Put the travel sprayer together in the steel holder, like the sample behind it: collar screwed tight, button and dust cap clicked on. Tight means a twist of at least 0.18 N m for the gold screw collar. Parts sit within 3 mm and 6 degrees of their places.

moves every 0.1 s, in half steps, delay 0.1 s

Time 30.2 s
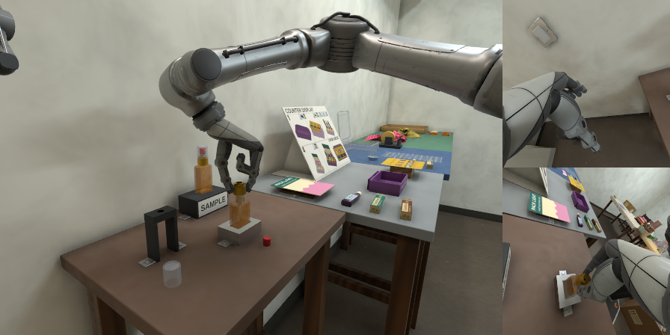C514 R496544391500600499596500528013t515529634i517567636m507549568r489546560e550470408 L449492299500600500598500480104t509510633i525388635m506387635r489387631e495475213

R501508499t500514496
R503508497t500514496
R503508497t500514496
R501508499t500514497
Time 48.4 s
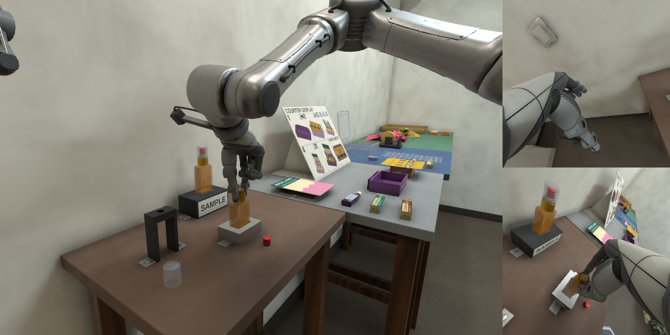C514 R496547391500600500544501590012t515530634i517568636m507549568r489547560e555458406 L449492299500600500598500480104t509510633i525388635m506387635r489387631e495475213

R500498497501496499500t500505499i500495499
R501498499501494499500t500499500i500501500
R501498499500496500500
Rt500499500
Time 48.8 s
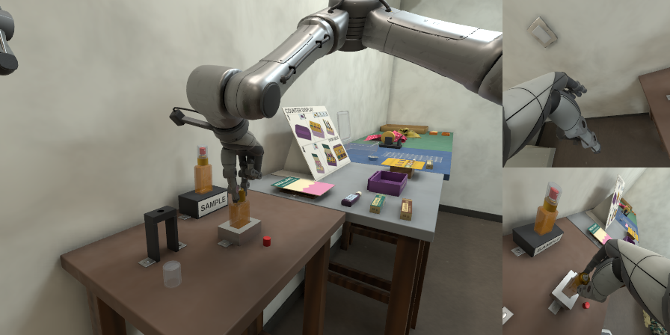C514 R496547391500600500542500591015t515529634i516570636m507549568r489547560e555458406 L449492299500600500598500480104t509510633i525388635m506387635r489387631e495475213

R501498499500498500500t500499500i500501500
R501498499500494500500t500498500i500502500
R501498499500466500500t499494500i500508500m500500502r500499503
R501498499501434501500m500499506r500499505e533498524
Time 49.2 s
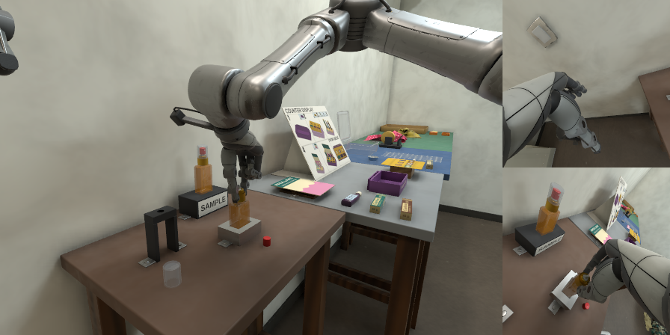C514 R496547391501600500532500595019t515526634i516573636m507549568r489547561e556458407 L449492299500600500598500480104t509510633i525388635m506387635r489387631e495475213

R503498500500410503500t500497500i500504500r500499506
R503498500499396501500t500501500m499500506r500499506
R503498500500392500500m499500506r500499505e583518557
R501498499500392503500t500501500m499499506r500498504
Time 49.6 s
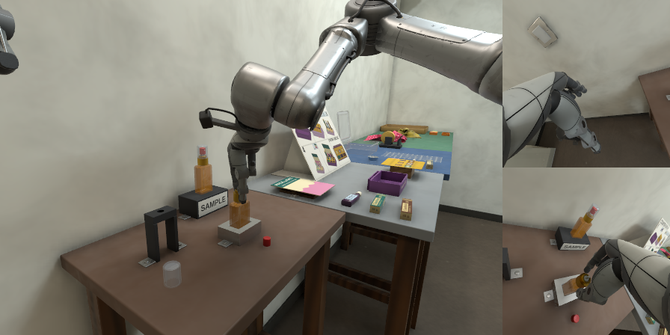C514 R496547391501600500462500592023t514524634i517577636m507548576r489545569e570460417 L449492299500600500598500480104t509510633i525388635m506387635r489387631e495475213

R502498496499390501500m500500502
R503498497499390501500m500500502e599526545
R501498499497390503500
R501496499497392503500
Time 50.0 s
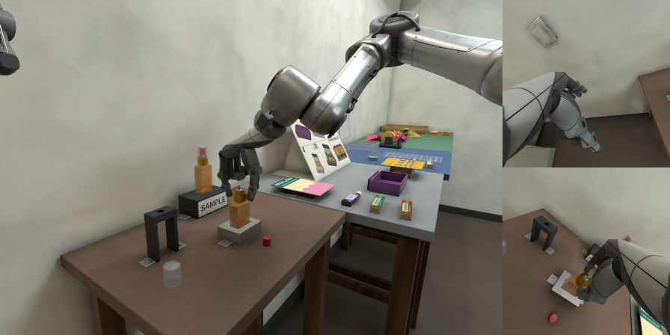C514 R495547391501600501404501527022t514524634i517577636m507547580r489543571e590465427 L449492299500600500598500480104t509510633i525388635m506387635r489387631e495475213

R501496499497404503500e548502510
R500496500497420503500
R500496500499426501500
R500496500499430501500e486490494
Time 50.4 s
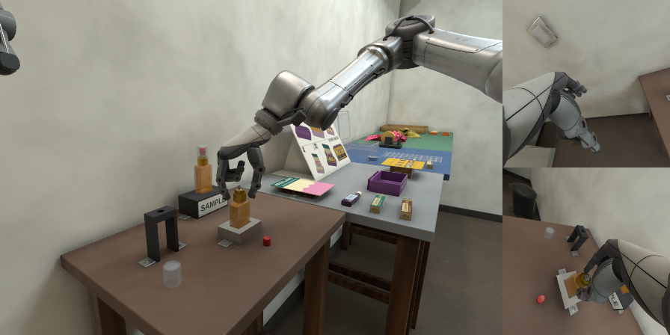C514 R495547391501600501404501473022t514524634i517577636m507547580r489543571e596464427 L449492299500600500598500480104t509510633i525388635m506387635r489387631e495475213

R500496500499434501500e480506499
R501498499500436500500e476526506
R502498496500426500500e463544510
R503498494500412497500
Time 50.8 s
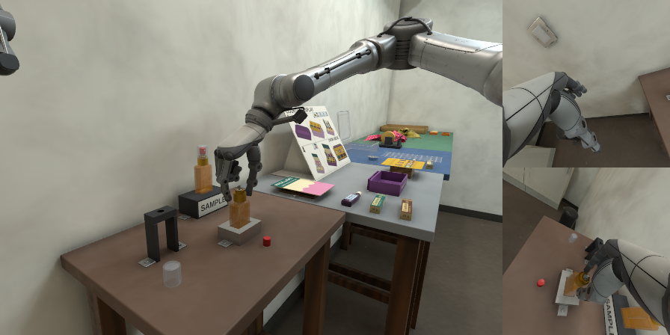C514 R495547391499600501428500430022t514524634i517577636m507547580r489543571e593468428 L449492299500600500598500480104t509510633i525388635m506387635r489387631e495475213

R502496493499400499500
R502496493499394499500
R502496496500392497500
R502498496500392497500e394528464
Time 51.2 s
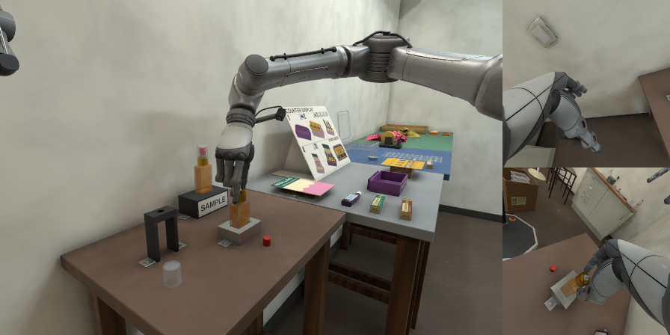C514 R495547391498600500506500400022t514524634i517577636m507547580r489543571e577476426 L449492299500600500598500480104t509510633i525388635m506387635r489387631e495475213

R503498497500390497500
R503498497503390497500e403522454
R504500499503390497500e413510450
R503498497503390497500
